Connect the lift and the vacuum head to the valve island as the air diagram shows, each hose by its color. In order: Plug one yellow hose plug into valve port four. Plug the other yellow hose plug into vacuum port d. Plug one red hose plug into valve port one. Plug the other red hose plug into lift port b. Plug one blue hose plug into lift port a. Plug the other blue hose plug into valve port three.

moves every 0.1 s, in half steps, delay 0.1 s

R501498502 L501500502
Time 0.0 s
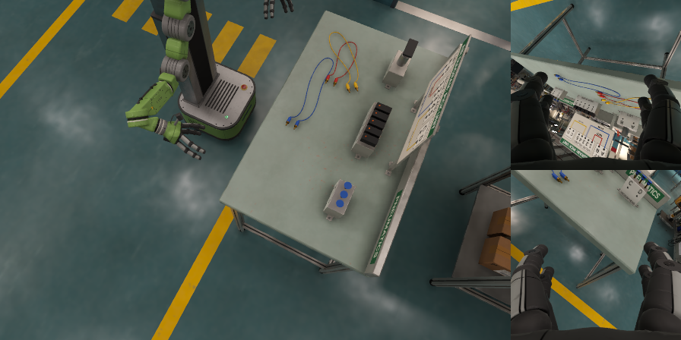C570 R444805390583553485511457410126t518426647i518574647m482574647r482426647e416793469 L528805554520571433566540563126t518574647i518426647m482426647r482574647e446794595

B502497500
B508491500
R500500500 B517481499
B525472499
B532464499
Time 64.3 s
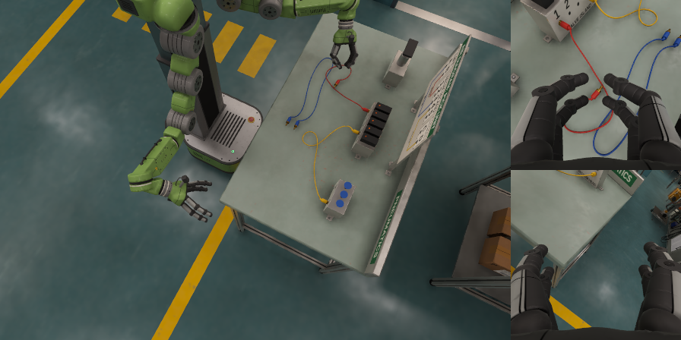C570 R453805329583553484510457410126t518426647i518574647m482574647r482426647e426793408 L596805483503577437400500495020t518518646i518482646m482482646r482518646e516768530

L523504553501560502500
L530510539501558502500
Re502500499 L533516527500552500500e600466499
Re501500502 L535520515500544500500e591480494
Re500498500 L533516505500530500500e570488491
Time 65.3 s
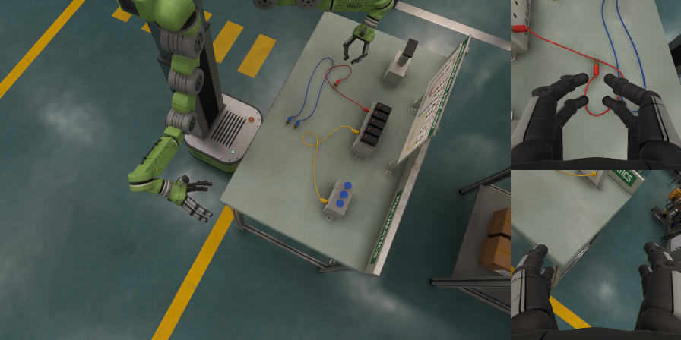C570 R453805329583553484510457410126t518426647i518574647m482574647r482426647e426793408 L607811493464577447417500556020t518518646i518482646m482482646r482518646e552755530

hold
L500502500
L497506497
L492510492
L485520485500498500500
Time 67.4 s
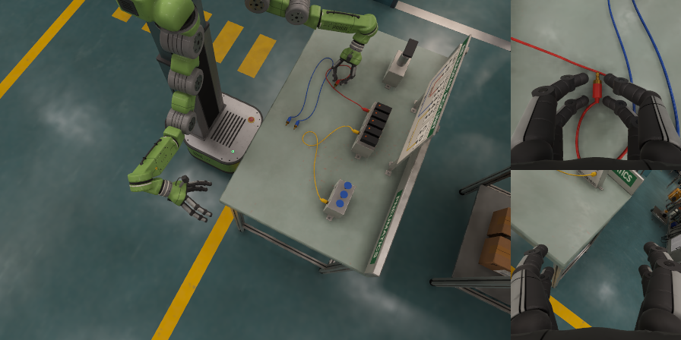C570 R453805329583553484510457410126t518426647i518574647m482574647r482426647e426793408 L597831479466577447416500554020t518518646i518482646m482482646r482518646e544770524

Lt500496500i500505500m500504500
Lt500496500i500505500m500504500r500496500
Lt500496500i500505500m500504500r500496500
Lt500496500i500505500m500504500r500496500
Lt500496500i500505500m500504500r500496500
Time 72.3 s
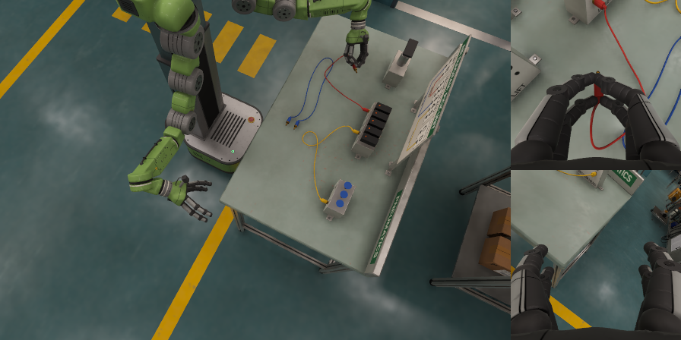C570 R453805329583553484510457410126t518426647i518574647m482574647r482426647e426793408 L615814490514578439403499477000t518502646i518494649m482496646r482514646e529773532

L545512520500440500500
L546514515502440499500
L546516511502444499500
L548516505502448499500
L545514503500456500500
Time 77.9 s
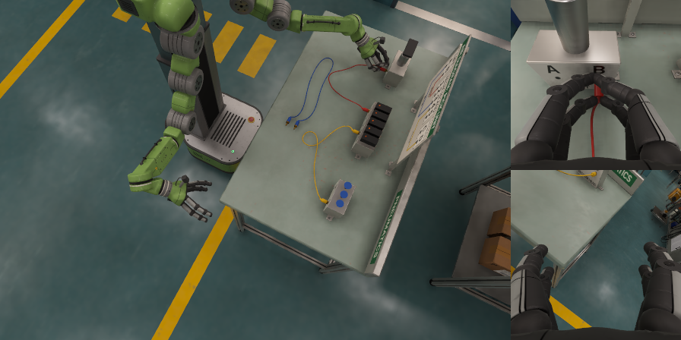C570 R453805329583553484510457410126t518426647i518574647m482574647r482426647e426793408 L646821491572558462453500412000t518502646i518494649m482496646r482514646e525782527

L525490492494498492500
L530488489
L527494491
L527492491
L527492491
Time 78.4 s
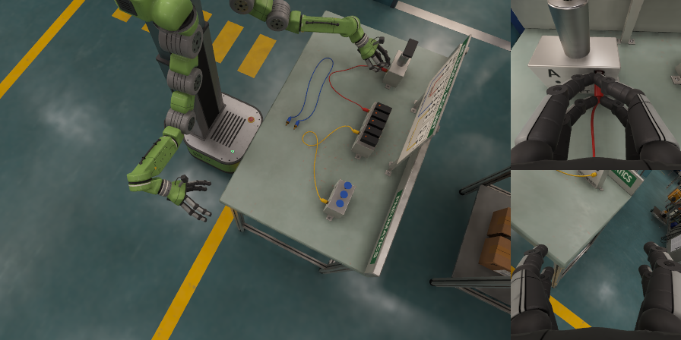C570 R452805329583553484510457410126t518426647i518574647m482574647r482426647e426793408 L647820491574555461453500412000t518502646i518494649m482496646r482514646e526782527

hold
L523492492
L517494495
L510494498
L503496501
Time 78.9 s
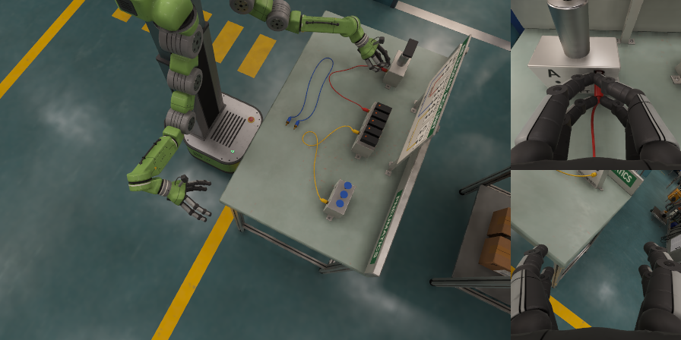C570 R452805329583553484510457410126t518426647i518574647m482574647r482426647e426793408 L647820491574555461453500412000t518502646i518494649m482496646r482514646e525783527

L499496503
L495498504
L495498504
Lm500547456
hold
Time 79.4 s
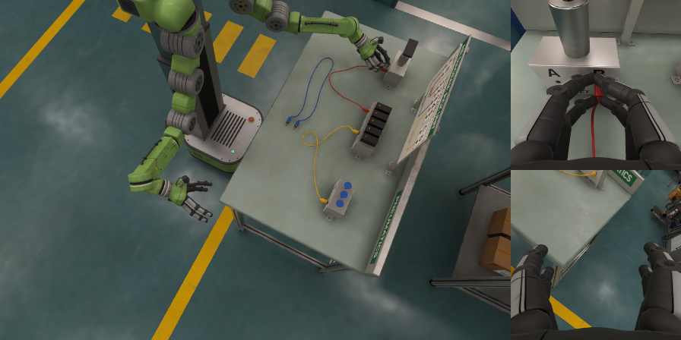C570 R453805328583553484510457410126t518426647i518574647m482574647r482426647e426793408 L647820491575553461454500411000t518502646i518494649m482496646r482514646e523784528

hold
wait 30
Lt500465472i500552451m500546458r500451461
Lt500476483i500540469m500534474r500461475
Lt500499496i500511490m500507493r500485493
Lt500514500i500490498m500488500r500503500
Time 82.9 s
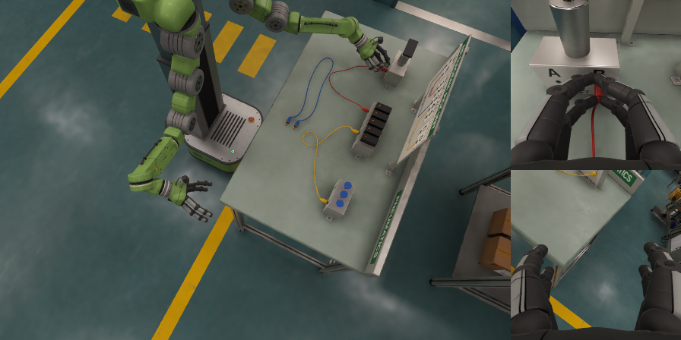C570 R453805329583553484510457410126t518426647i518574647m482574647r482426647e426793408 L647820491575553461454500411000t518503646i518494648m482496646r482514647e523784528

Lt500514501i500488499m500485501r500505500
Lm500485501r500506501
Lm500491501
Lm500498500r500501500
L499500503m500502500
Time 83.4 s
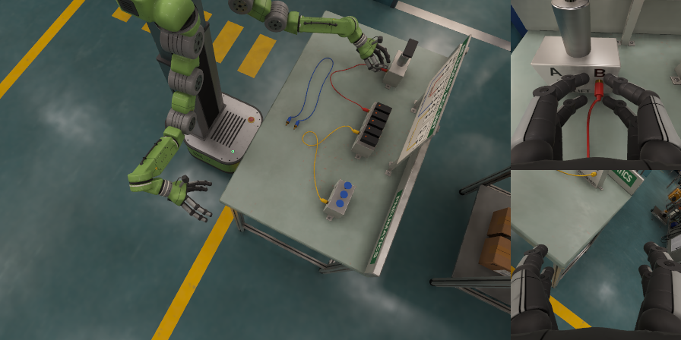C570 R453805329583553484510457410126t518426647i518574647m482574647r482426647e426793408 L646820491575553461454500411019t518518647i518483647m482480647r482518647e523784528

L494496501
L487492499500502500500
L472484497502510504500
L457478492505518507500
L441472484507528510500
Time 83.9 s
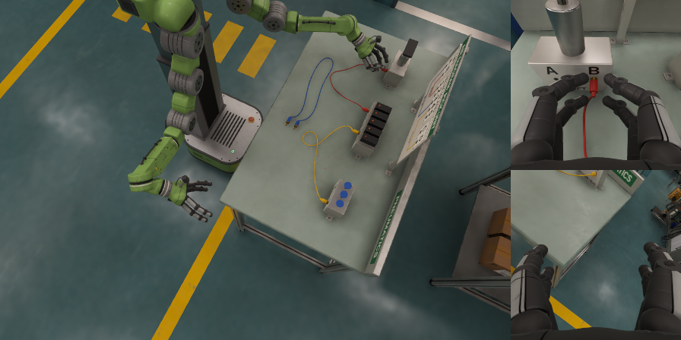C570 R453805329583553484510457410126t518426647i518574647m482574647r482426647e426793408 L642818490573554458450500413020t518518647i518482647m482482647r482518647e521784528

L427468477510536513500
L417466468513542514500e487490501
L409468461515546515500e493490499
L407472455515548515500
L405474452514548513500
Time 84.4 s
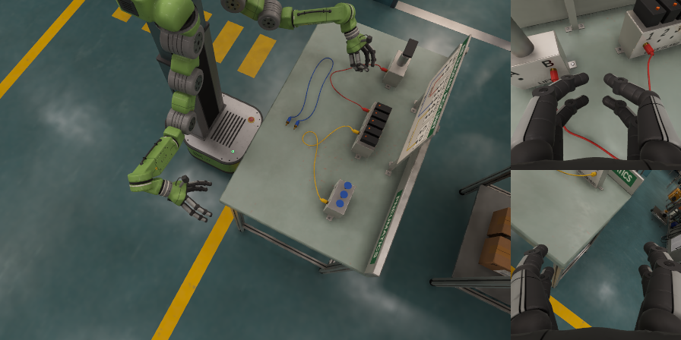C570 R453805329583553484510457410126t518426647i518574647m482574647r482426647e426793408 L621810481549567444424501435020t518518647i518482647m482482647r482518647e516782529

L404478448514546512500
L404480448512546508500
L403484446509546507500
L402488444509546505500
L404492443506546504500
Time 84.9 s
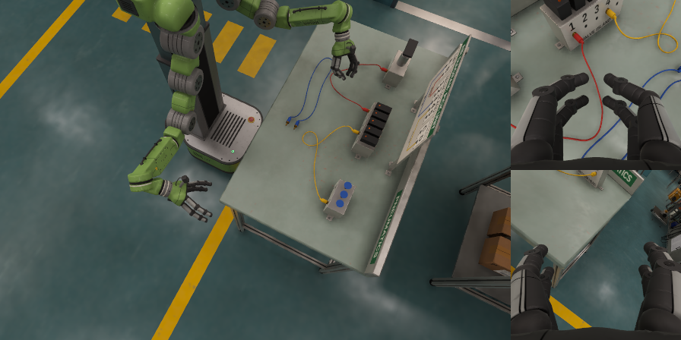C570 R453805329583553484510457410126t518426647i518574647m482574647r482426647e426793408 L595806467520576438404501471020t518518647i518482647m482482647r482518647e512778526

L406496443503548503500
L406500443499550503500
L408504444498552501500
L411510445498552501500
L415516445497550503500
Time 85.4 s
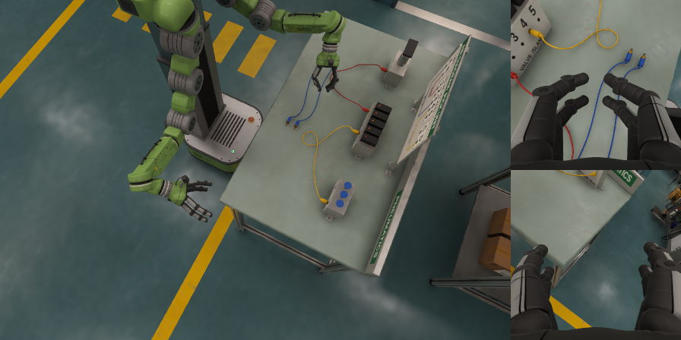C570 R453805329583553484510457410126t518426647i518574647m482574647r482426647e426793408 L570806451492578438401501514020t518518647i518482647m482482647r482518647e508777523

L429518452497542503500
L444520461498532501500
L460518474498520501500
L474512485498510501500
L487506495
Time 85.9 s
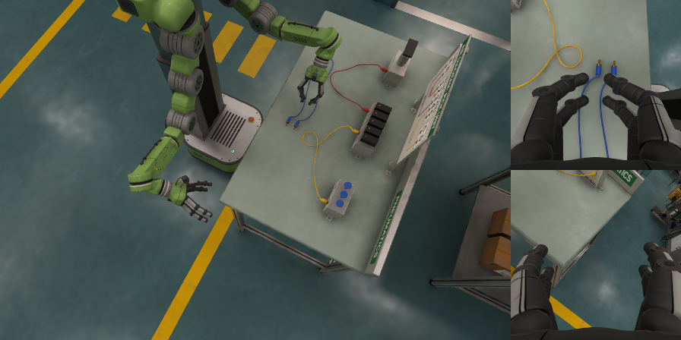C570 R453805329583553484510457410126t518426647i518574647m482574647r482426647e426793408 L555810440474577442409501542020t518518647i518482647m482482647r482518647e508777519

L494502501500502500500
hold
hold
L498506496
L494514492
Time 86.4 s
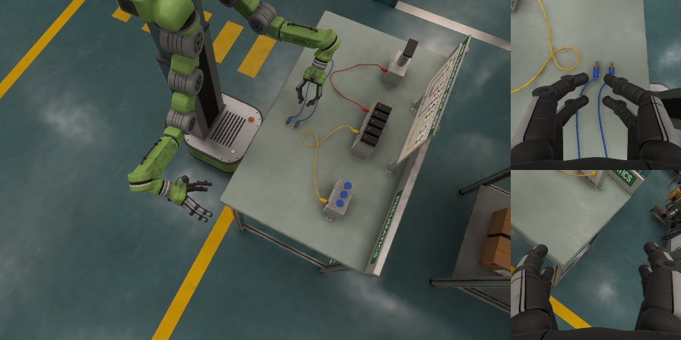C570 R453805329583553484510457410126t518426647i518574647m482574647r482426647e426793408 L553811440473577442410501543020t518518647i518482647m482482647r482518647e508777519

L489526481500502500500
L486536471500504500500
L482546464500504500500
L480552463500504500500
L482550469498504501500
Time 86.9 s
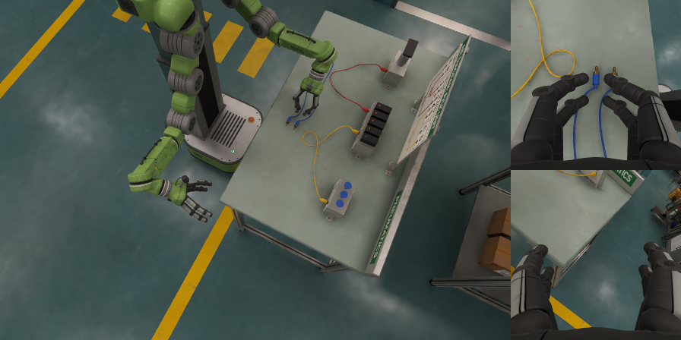C570 R453805329583553484510457410126t518426647i518574647m482574647r482426647e426793408 L550821432471577443411500546020t518518647i518482647m482482647r482518647e508780516

L484544474
L490534482
L494526492
L497516497
L497508499500500500500
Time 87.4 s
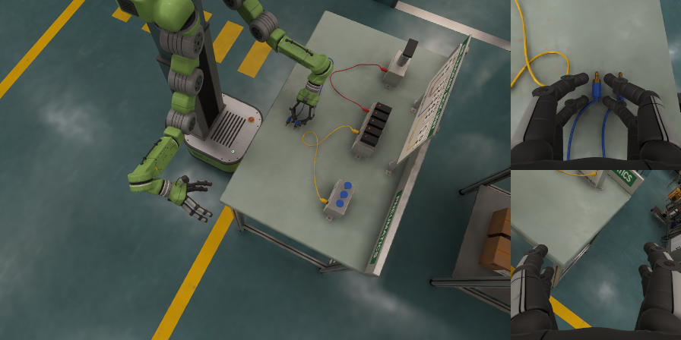C570 R453805329583553484510457410126t518426647i518574647m482574647r482426647e426793408 L547831426469577443412500547020t518518647i518482647m482482647r482518647e509782513

L498502501
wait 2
Lt500494500i500505500m500505500r500495500
hold
Lt500494500i500505500
Lt500494500i500505500m500505500r500495500
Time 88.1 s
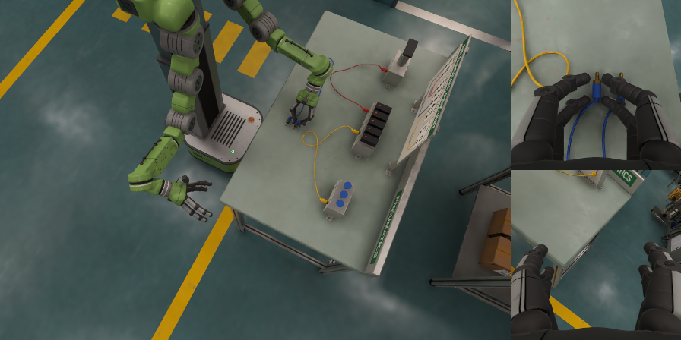C570 R453805329583553484510457410126t518426647i518574647m482574647r482426647e426793408 L547831426470577443412500547012t518514647i518485647m482485647r482515647e509783513

Lt500494500i500505500m500505500r500495500
Lt500494500i500505500m500505500r500495500
Lt500494500i500505500m500505500r500499500
Lt500494500i500505500m500506500r500500499
Li500506499m500507499r500500499
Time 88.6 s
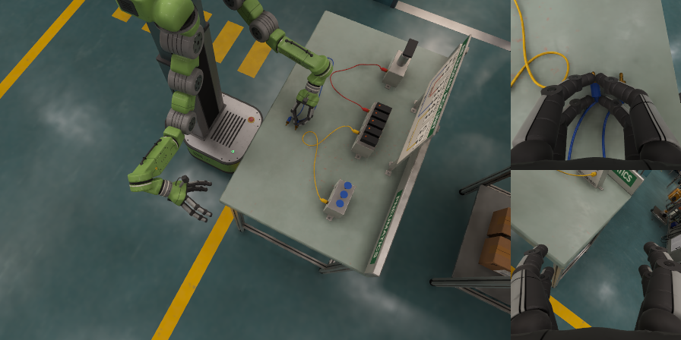C570 R453805329583553484510457410126t518426647i518574647m482574647r482426647e426793408 L547831426470577443412500547000t518505647i518491647m482489647r482512647e509783513

Li500507499m500507499
Lt500496498i500508498m500507499
Lt500487493i500517492m500515493r500485494
Lt500474484i500534477m500532479r500467481
Lt500464473i500547459m500545462r500453465
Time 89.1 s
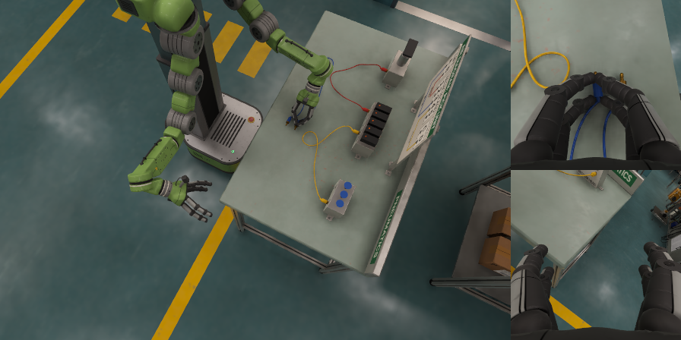C570 R453805329583553484510457410126t518426647i518574647m482574647r482426647e426793408 L547831426470577443412500547000t518504648i518493648m482493647r482515647e509783513

Lt500461469i500550453m500546457r500451460
hold
Lr500451460
Lt500463470i500550454
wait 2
L500500504
L500496504
L501486506
L501472508e501498502
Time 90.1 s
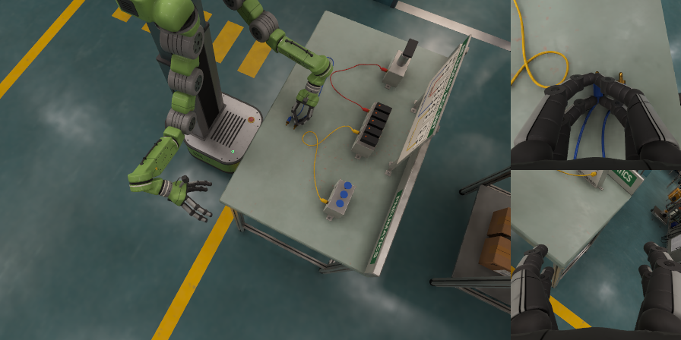C570 R453805329583553484510457410126t518426647i518574647m482574647r482426647e426793408 L547831426469577444412499547000t518502647i518493647m482495646r482513646e509783513

L503460512e501496502
L505454511e503492501
L505456511
L504466509
L502478506
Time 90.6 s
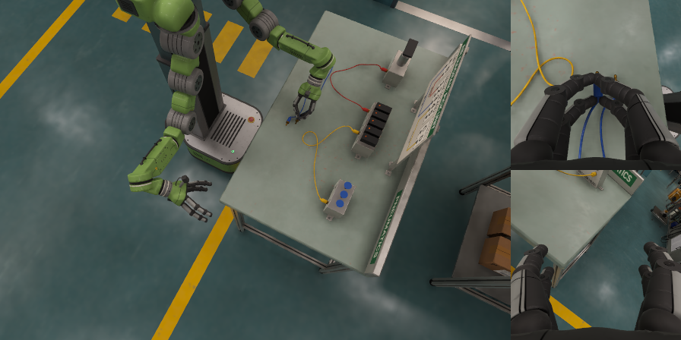C570 R453805329583553484510457410126t518426647i518574647m482574647r482426647e426793408 L548821428470577443412500547000t518502647i518493647m482495646r482513646e509781514

L500490504
hold
hold
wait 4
L508490509500496500500
L519480518500492500500
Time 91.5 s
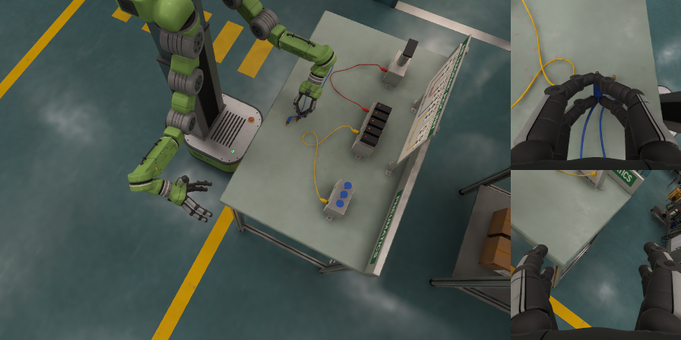C570 R453805329583553484510457410126t518426647i518574647m482574647r482426647e426793408 L549819429469577444412500547000t518502647i518493647m482495646r482513646e509780514

L532470534500484500500
L547462549500474500500
L563460565500464500500
L574462575500458500500
L580470581500456500500
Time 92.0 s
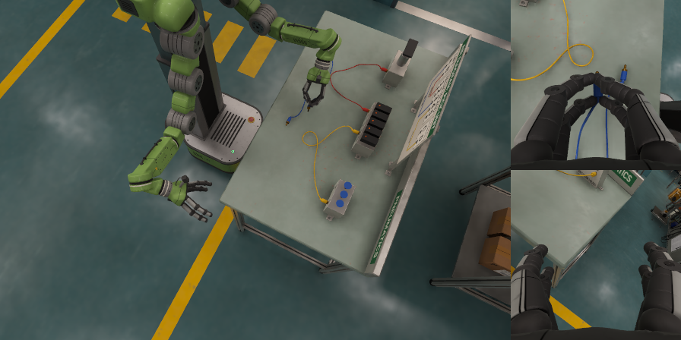C570 R453805329583553484510457410126t518426647i518574647m482574647r482426647e426793408 L561810440483577438403499526000t518502647i518493647m482495646r482513646e508778519

L580476581502458499500
L583482582502460499500
L584490584501460497500
L584496584499462498500
L582498584500462500500
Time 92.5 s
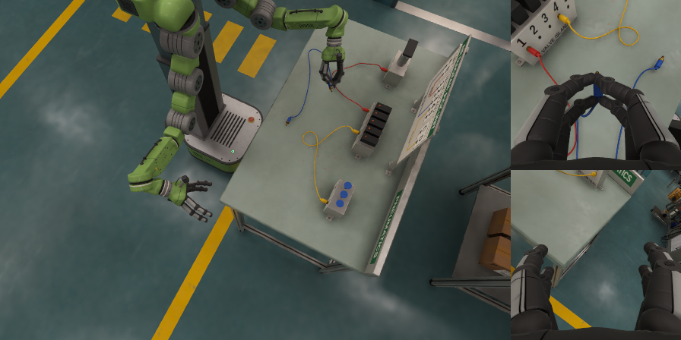C570 R453805329583553484510457410126t518426647i518574647m482574647r482426647e426793408 L584805462507577436401500488000t518502647i518493647m482495646r482513646e509777525

L584502584500462500500e522504515
Re499504498 L586506583502462499500e527506512
L587510580502462499500
L587512580502462499500
L586516578501462497500
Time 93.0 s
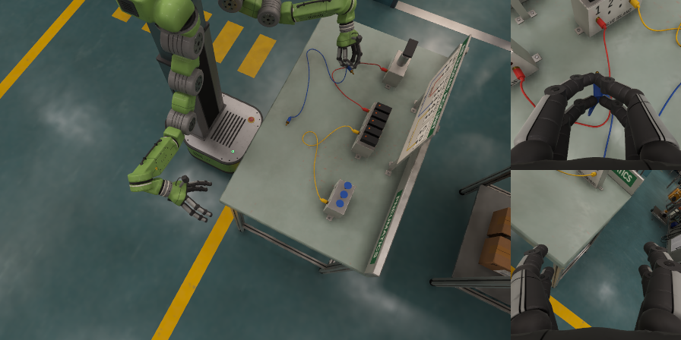C570 R453805329583553484510457410126t518426647i518574647m482574647r482426647e426793408 L607807484527577443410499456000t518502647i518493647m482495646r482513646e515778529

L587518576501460497500
L590524572502456499500
L590528568502456499500
L586532559501458497500
L581532548501462497500
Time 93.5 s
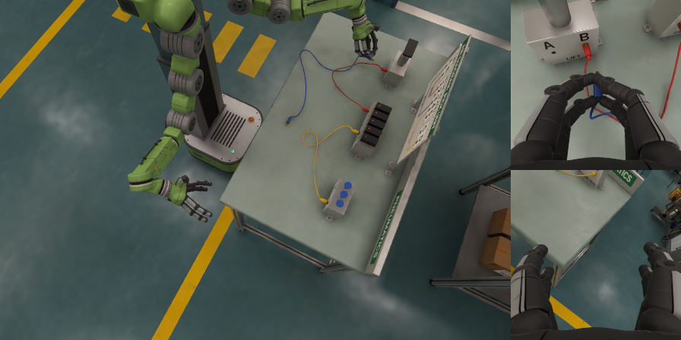C570 R453805329583553484510457410126t518426647i518574647m482574647r482426647e426793408 L631813503546577457433499426000t518502647i518493647m482495646r482513646e525777532

L568530536501470497500
L553524523501480497500
L533520512
L519512505
L507504501500498500500
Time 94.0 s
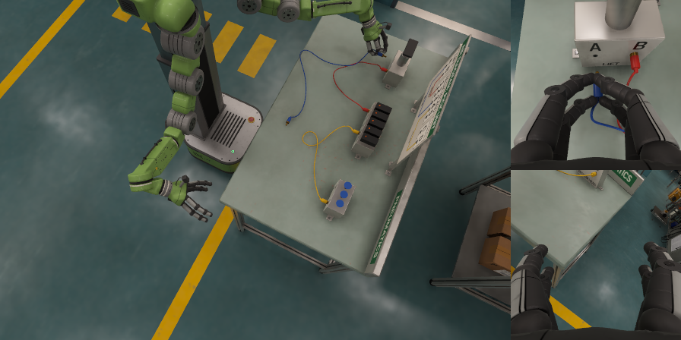C570 R453805329583553484510457410126t518426647i518574647m482574647r482426647e426793408 L646820511554577467448500415000t518502647i518493647m482495646r482513646e534775533

hold
hold
L498500501
hold
hold
hold
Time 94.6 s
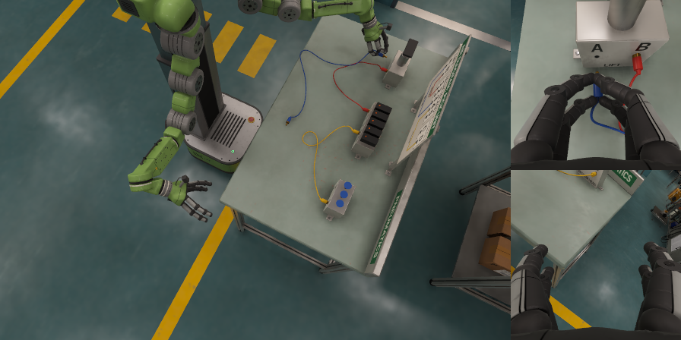C570 R453805329583553484510457410126t518426647i518574647m482574647r482426647e426793408 L647820511554577467448500414000t518502647i518493647m482495646r482513646e535774533

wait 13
L502498499
L507500497
L514500492
L518500490501500497500
L521498489
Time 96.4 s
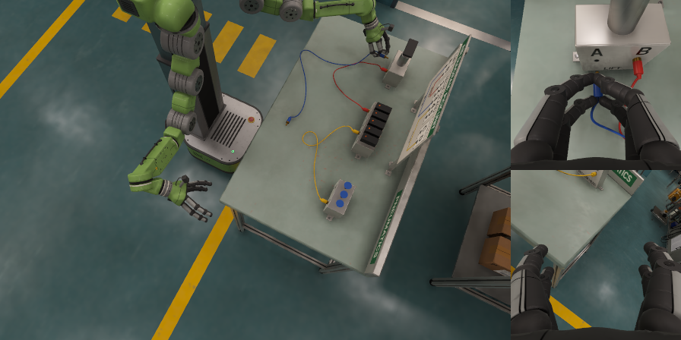C570 R453805329583553484510457410126t518426647i518574647m482574647r482426647e426793408 L649821509554577467448500414000t518502647i518493647m482495646r482513646e537774532

L521500489
L518496490
L512498493
L509498496
L506498498
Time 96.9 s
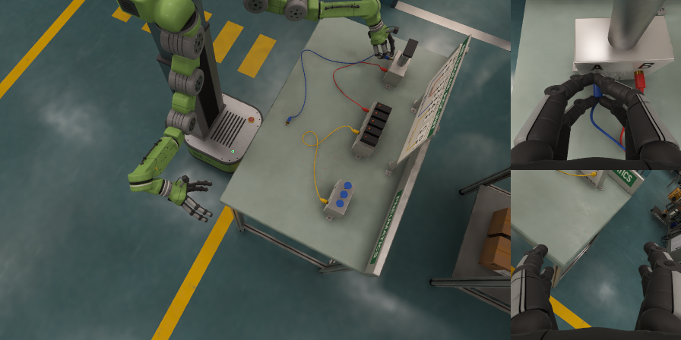C570 R453805329583553484510457410126t518426647i518574647m482574647r482426647e426793408 L654821507555577468448501414000t518502647i518493647m482495646r482513646e542771531

hold
hold
hold
L504498498496500495500
L502496499493498490500
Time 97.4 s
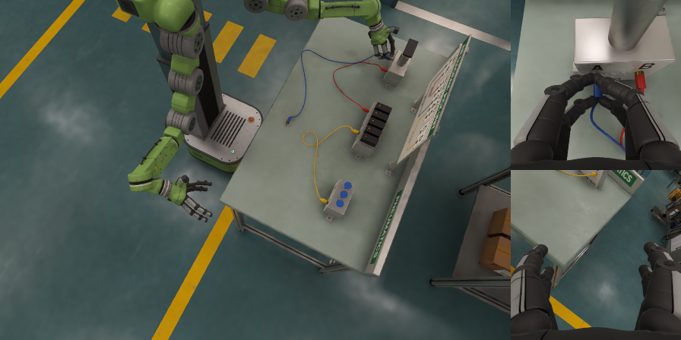C570 R453805329583553484510457410126t518426647i518574647m482574647r482426647e426793408 L654821506555577468448501414000t518502647i518493647m482495646r482513646e543771531

L502496499491496484500
L500496500486496478500
L502494499484494472500
L504494498484494472500
L509492496487494475500
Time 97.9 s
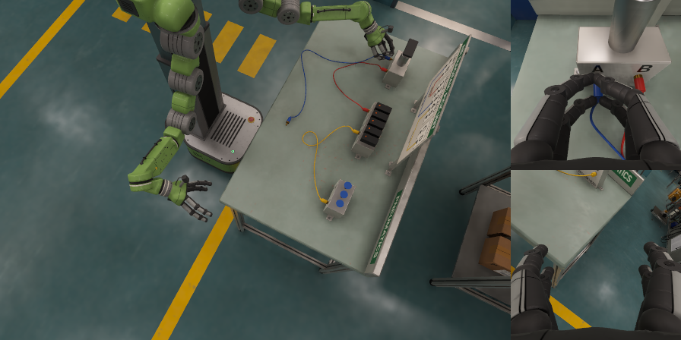C570 R453805329583553484510457410126t518426647i518574647m482574647r482426647e426793408 L654821506568564463452501412000t518502647i518493647m482495646r482513646e535778532

L515488494489496481500
L520486491492498486500
L528486488
L531486487
L531486487m500546458
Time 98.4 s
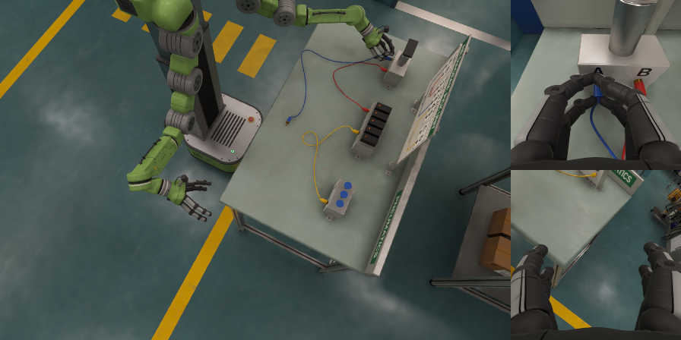C570 R452805329583553484510457410126t518426647i518574647m482574647r482426647e426793408 L655820506574555461453500412000t518502647i518493647m482495646r482513646e532781532

L526492489
hold
L522492491
L517494493
L509494496
L502496499
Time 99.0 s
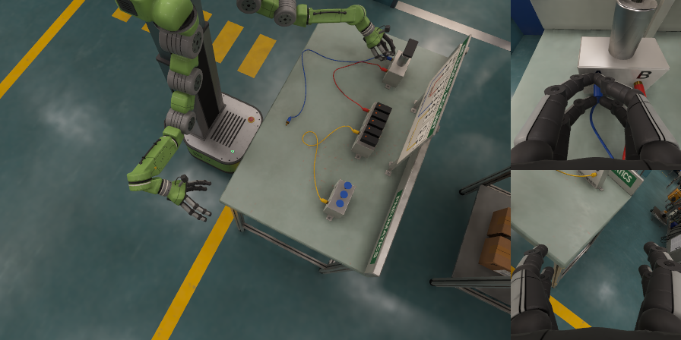C570 R452805329583553484510457410126t518426647i518574647m482574647r482426647e426793408 L655820506574555461453500412000t518502647i518493647m482495646r482513646e533781532

L498498501
L494498502
L494498502
Lm500546457
hold
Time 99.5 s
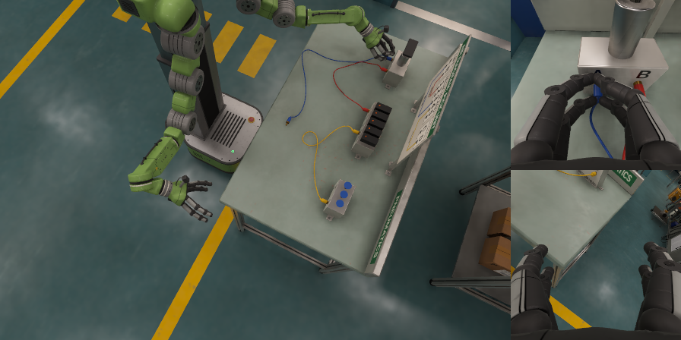C570 R453805329583553484510457410126t518426647i518574647m482574647r482426647e426793408 L655820506575553461454501411000t518502647i518493647m482495646r482513646e530782532

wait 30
Lm500546458
Lt500472479i500541467m500538470r500459471
Lt500494493i500516488m500514490r500481490
Lt500513499i500493498m500491499r500502499
Lt500515501i500489500m500486501r500506501
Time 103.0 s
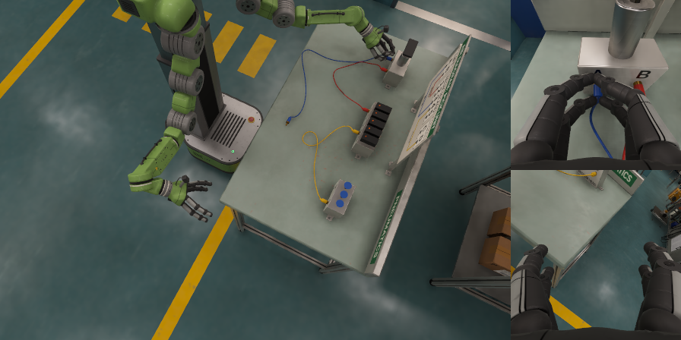C570 R453805329583553484510457410126t518426647i518574647m482574647r482426647e426793408 L654820506575553461454500411000t518503646i518493647m482495646r482513646e530783532

Lm500486501r500508501
Lt500506501m500489501r500506501
Lm500497500r500502500
L499498503m500501500
L494496502i500499500m500503500r500499500
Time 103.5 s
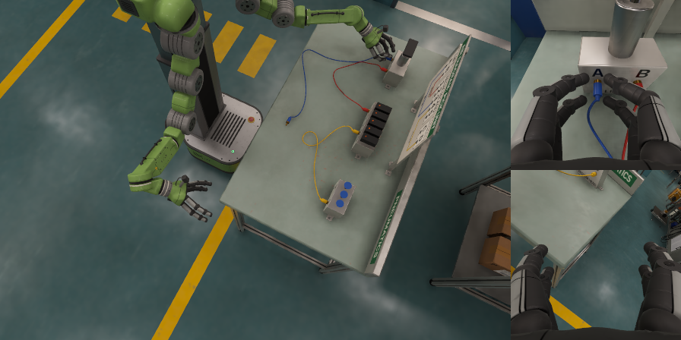C570 R453805329583553484510457410126t518426647i518574647m482574647r482426647e426793408 L654820506575553461454500411019t518518647i518483647m482479647r482519647e530783532

L488494498500502500500
L473488494501508502500
L456480489504514505500
L437472481506524508500
L423468472507534512500
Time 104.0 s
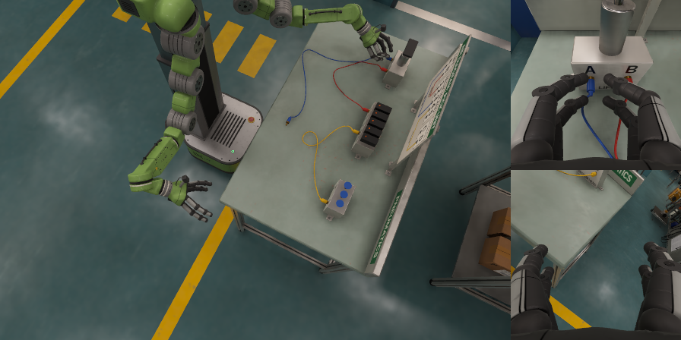C570 R453805329583553484510457410126t518426647i518574647m482574647r482426647e426793408 L649818505572555458449501414020t518518647i518482647m482482647r482518647e526783533

L411468466511542515500
L404468459513544516500
L401472453514544513500
L402476449514544513500
L401480447514544512500
